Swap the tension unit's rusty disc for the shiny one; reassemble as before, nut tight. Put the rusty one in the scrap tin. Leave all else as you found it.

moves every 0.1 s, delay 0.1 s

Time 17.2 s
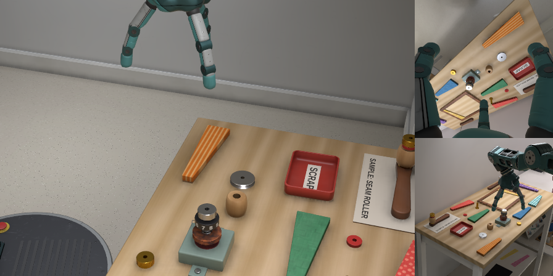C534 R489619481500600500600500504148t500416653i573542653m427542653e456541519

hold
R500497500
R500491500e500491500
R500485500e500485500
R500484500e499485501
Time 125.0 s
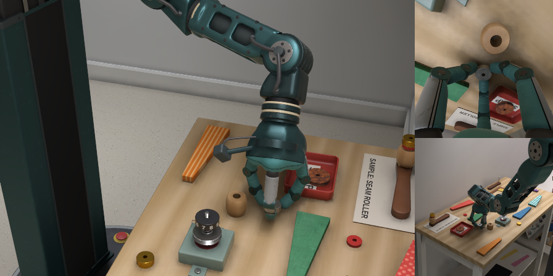C534 R526674458500600500522500597024t500479653i518510653m482510653e481599516

Rt500514493i481489488m518490489
Rt500523487i471483479m529484480
R501498500t500525485i469482476m530482477
R500487500t500525486i470483478m530483478
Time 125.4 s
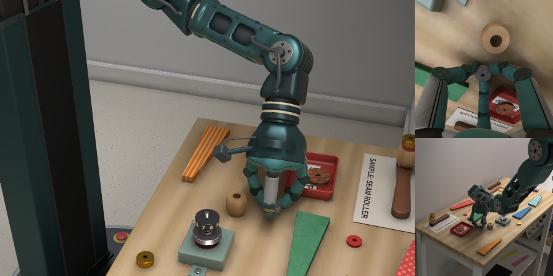C534 R527674458500600500522500597020t500481652i515509652m484509652e481599516

R500473500
R500459500
R499451499500499500500
R493452493500496500500
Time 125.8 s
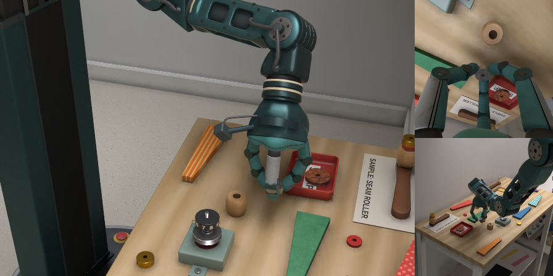C534 R527662458500600500522500597020t500481652i515509652m484509651e480600517

R485461486500492500500
R475476478500487500500
R469488471501483500500
R463496465500479500500
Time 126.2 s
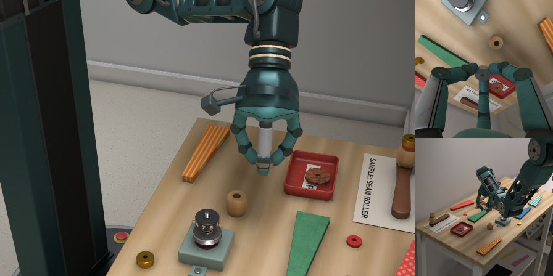C534 R520648452501600500509500600020t500481652i515509652m484509651e476601516

R460499463500478500500
R463500467499480501500
R471500473499484501500
R480502482499488500500
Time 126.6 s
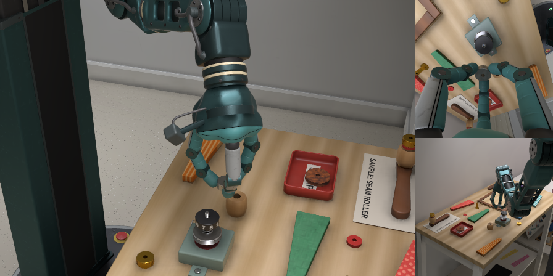C534 R505647438500600500480500598020t500481652i515509652m484509651e468602511

R487504488500492500500
R493508494500496500500
R497511497500498500500
R499509499
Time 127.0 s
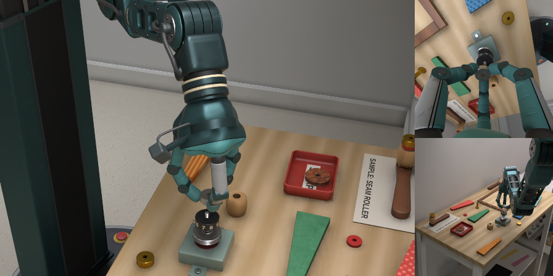C534 R500650433500600500470500596020t500481652i515509652m484509651e465601508

hold
hold
hold
R498502502
R498505503
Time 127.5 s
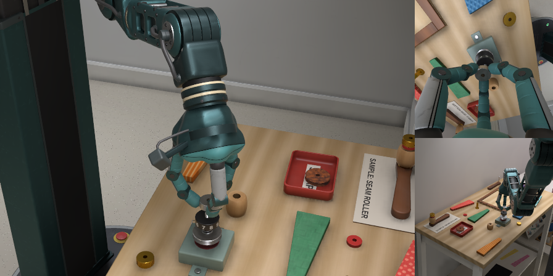C534 R500651433500600500470500595020t500481652i515509652m484509651e465601508

R498506502
R499504501m529482479
R500504500m529482479
R500504500m529482479
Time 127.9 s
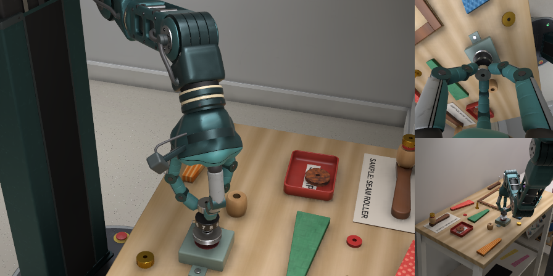C534 R499653433500600500470500595020t500481652i515509652m484509651e464602509

R500504500m529482479
R500504500m529482479
R500503500m529482479
Rm529482479
